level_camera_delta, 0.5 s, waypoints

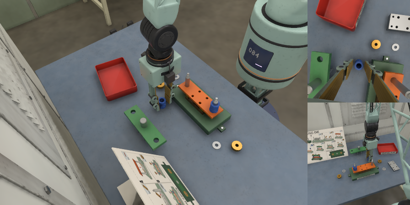R -10 756 551, 0 100 0, 81 0 58, 49. Base. Camera 790, -5 81 59, 100 6 0

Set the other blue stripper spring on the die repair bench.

R511433497500499500500 B500500500
